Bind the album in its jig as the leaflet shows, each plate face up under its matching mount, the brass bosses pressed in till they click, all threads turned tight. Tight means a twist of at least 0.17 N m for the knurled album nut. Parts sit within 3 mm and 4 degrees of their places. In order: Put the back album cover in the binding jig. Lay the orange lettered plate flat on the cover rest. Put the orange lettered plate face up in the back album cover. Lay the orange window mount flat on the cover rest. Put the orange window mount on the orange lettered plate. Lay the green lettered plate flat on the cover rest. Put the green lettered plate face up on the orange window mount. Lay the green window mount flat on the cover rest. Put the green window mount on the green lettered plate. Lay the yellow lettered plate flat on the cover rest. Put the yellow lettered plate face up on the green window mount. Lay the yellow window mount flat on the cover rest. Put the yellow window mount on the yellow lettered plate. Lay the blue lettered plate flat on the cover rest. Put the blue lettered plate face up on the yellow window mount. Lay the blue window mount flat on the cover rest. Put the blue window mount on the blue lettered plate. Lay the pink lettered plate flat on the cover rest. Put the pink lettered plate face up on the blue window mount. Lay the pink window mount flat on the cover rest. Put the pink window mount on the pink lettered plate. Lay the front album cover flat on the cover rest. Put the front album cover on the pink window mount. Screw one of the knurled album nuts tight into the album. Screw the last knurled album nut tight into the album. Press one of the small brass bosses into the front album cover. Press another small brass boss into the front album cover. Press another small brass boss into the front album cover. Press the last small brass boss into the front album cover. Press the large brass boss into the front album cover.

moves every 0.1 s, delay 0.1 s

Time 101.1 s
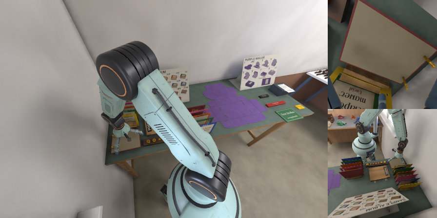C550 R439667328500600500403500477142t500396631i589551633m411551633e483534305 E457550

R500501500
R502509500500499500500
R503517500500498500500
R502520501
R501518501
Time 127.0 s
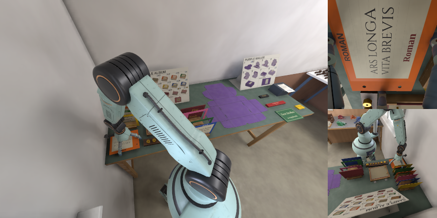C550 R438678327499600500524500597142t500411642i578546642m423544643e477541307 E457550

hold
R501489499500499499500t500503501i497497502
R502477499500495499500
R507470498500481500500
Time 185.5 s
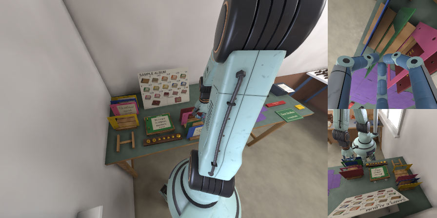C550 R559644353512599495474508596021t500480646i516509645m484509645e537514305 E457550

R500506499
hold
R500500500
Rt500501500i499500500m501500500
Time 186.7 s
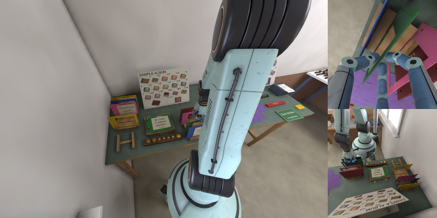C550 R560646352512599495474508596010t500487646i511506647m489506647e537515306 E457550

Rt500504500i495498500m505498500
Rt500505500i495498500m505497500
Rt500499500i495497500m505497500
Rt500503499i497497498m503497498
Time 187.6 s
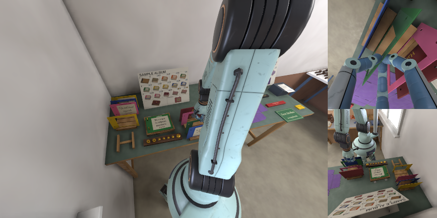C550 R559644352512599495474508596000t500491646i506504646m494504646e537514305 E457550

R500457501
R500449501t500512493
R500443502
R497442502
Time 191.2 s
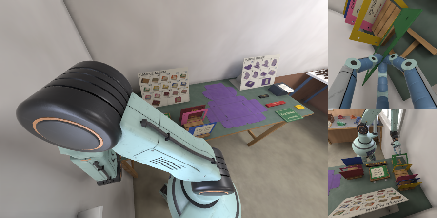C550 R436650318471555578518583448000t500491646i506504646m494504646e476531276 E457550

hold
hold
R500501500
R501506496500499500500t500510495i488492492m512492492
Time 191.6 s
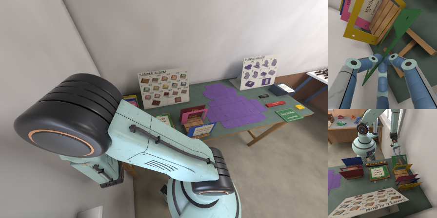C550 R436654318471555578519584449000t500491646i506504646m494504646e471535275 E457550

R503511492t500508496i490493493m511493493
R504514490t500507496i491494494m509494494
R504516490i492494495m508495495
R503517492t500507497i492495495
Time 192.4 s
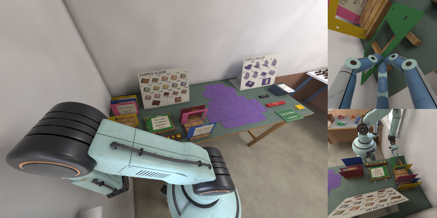C550 R438668311470555578520584449001t500491646i506505646m494504647e461547269 E457550

R501519496t500505498
R501517497
R501514498m506495496
R500509499i494495496
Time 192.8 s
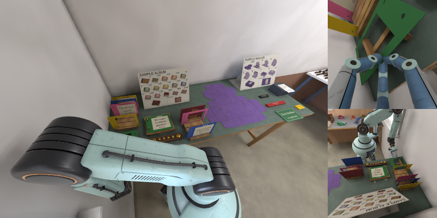C550 R439675310470554579519584449001t500490646i506506647m494505647e456555267 E457550

R500503500
hold
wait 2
Rt500501498i498497497m502497497
Rt500495500i505501499m495501499
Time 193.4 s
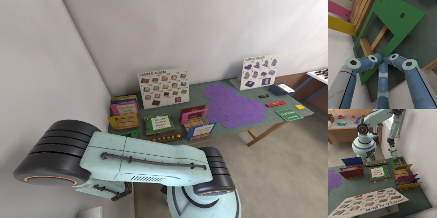C550 R439676310470554578519584449002t500490646i507506647m494506647e455556267 E457550

Rt500491501i510503500m490504500
Rt500491501i510504500m489504500
Rt500493501i508503501
Rt500497500i503502500m497502500
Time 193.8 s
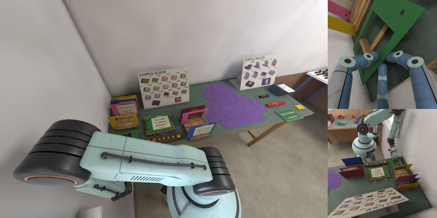C550 R439676310470555578520584449022t500481647i516509646m484509646e456556267 E457550

hold
R500500499t500501499
R502502493t500501500
R505502487
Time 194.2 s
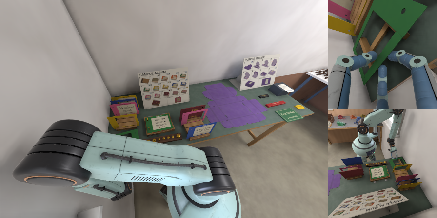C550 R439676309470555578519584449023t500480646i517510646m483510646e456555267 E457550

R505494485
R505486486
R504482490
R502482495
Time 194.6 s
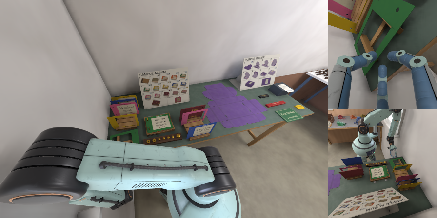C550 R441672303470555578520584449023t500481647i517510646m483510646e457553262 E457550

R500489498
hold
hold
hold
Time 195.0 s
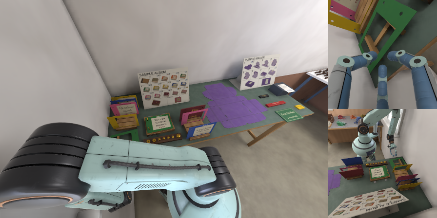C550 R441669302470555578520584449023t500481647i517510646m483510646e461548261 E457550

R500495503495505507500t500493500i506503501m494503501
R499489506489512515500t500482500i516509501m484509501
R499483509483519522500t500471500i525514500m475514500
R499479511479526527500t500465500i531518500m469518500
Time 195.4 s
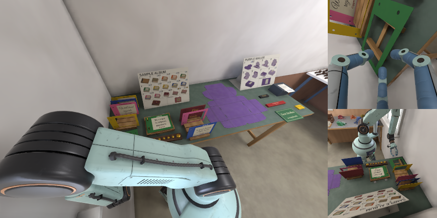C550 R441664304471561574492576435055t500464647i530517647m470518647e466540266 E457550

R499478512478529527500t500463499i534519499m466519499
R498478512477531527500t500465498i534520497m466519497
R498477512477533526500t500463489i534520489m466519489
R498477512478535525500t500469486i529517485m471517485
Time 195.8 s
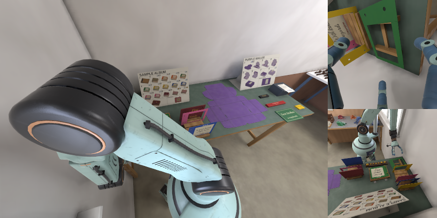C550 R441655309476575562436536432142t500417644i572542645m429541645e482526276 E457550

R499480512480536523500t500480488
R499483512480537521500t500491493
R498488512480538519500
R498494512480539518500t500497498
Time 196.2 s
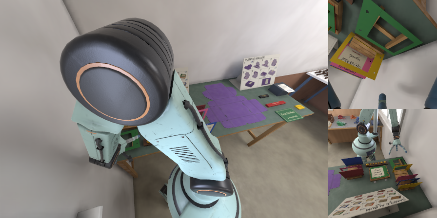C550 R440648313481584550405497470142t500397633i589552633m411552633e492520280 E457550

R498501512482539515500t500499499
R498506512482541514500
R499513512483542512500
R499518512484543510500
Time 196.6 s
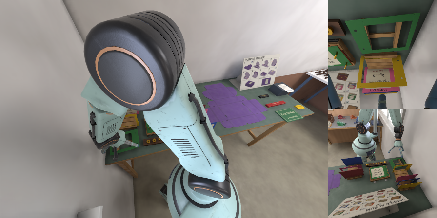C550 R439650319488594533413474543142t500396632i590552633m410552633e494520287 E457550

R499520511485543508500
R499521512485544507500
R499521512485545505500
R498521512486545503500
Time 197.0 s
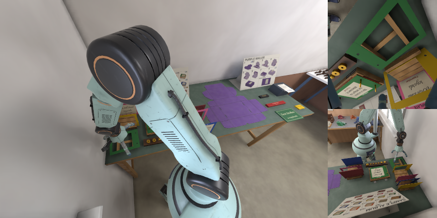C550 R439658323494598518455481587142t500396632i590552633m410552633e489524293 E457550

R498523511488544501500
R499524510489541499500
R499525507493527499500
R500524503497511500500
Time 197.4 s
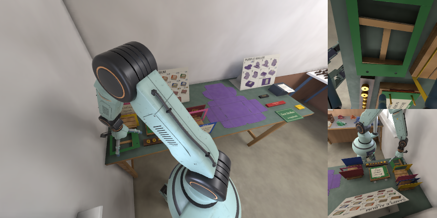C550 R438670327501600501520499598142t500396632i590552633m410552633e480536305 E457550

R500514500499503500500
R501504500
hold
hold
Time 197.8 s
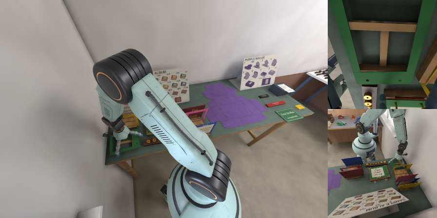C550 R438674327501600500523500597142t500396632i590552633m410552633e479538306 E457550

R500505500500498501500t500507506i495497504m505497504
R499510501500497501500t500513510i490494508m511494508
R500511501t500514510m510494508
R500508500t500513508i492495506m509495507
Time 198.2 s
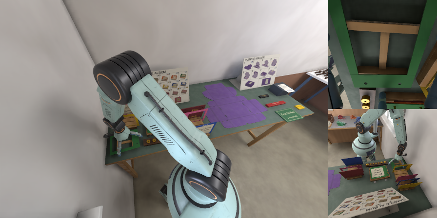C550 R438677328500600500520500598142t500407640i583548639m418548639e477540307 E457550

R500504500t500510506i489493508m510494508
Rt500501499i494496503m504497502
R500501500t500500499i493496503m504497501
Ri495496502m502499500
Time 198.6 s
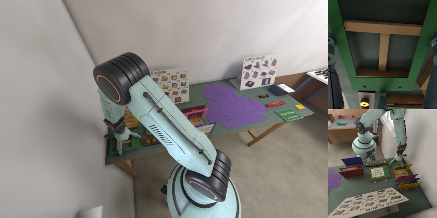C550 R438678328500600500520500598142t500411642i578545642m423544643e477541308 E457550

Rt500503501
Ri498498502
Ri498497502
Rm502499501
R500498500i496496502
R501487500500498500500
R503475499500493500500
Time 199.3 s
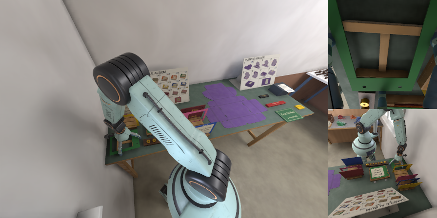C550 R438678328500600500520500598142t500412642i578545642m423544642e477541308 E457550

R509468497500478500500
R516468496500463500500t500503502i498497502
R520469495499454500500
R520471494499452500500
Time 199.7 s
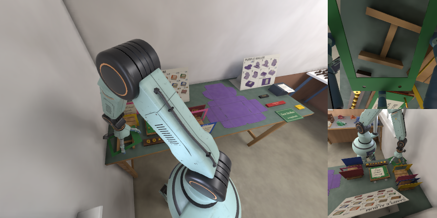C550 R443664326499600500479500598142t500412642i579545641m424544643e488528302 E457550

R521472494500451500500
R522473496500452499500
R526476500500451499500
R530480505499451499500
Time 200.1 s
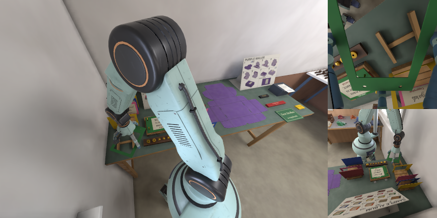C550 R453652324499600500418499558142t500412643i579545641m424544643e500519297 E457550

R534484511499451500500
R538489516500451500500
R542493522500452499500
R546497527500452499500
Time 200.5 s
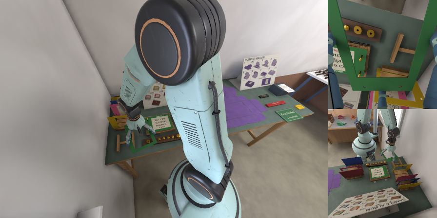C550 R469645330499600499401499486142t500412643i579545641m424544643e511515295 E457550

R549502532500451500500
R547508535500453500500
R542517538501456499500
R534527541501462499500
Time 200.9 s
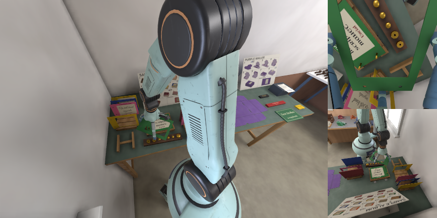C550 R487646342499600498429498430142t500412643i579545641m424544643e516515300 E457550

R522535542501471499500
R512539539501479499500
R505535530501487500500
R501526520501493500500
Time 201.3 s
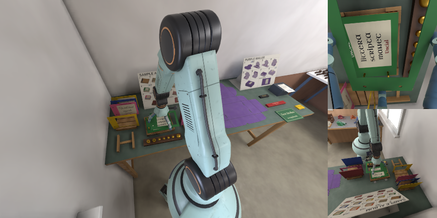C550 R497660360500600498469498405142t500412643i579545641m424544643e513524318 E457550

R500514510
hold
hold
hold
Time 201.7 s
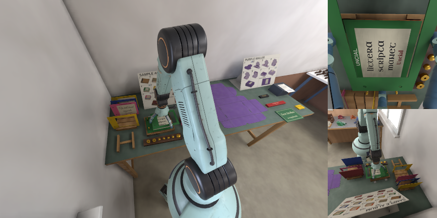C550 R497667365500600499475499403142t500412643i579545641m424544643e512530325 E457550

R493501499501500500500
R486501497
R482500496501501500500m501498501
R482500496
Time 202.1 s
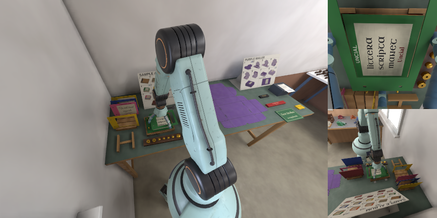C550 R493667364500600500474500403142t500412643i579545641m424544643e509530324 E457550

R484501496
R487502497
R492502498
R497501499501500501500
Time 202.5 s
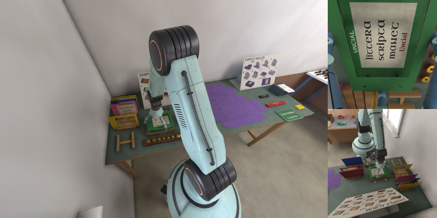C550 R487668363500600500474500403142t500412643i579545641m423543643e506531323 E457550

hold
R501499501
hold
R500502500
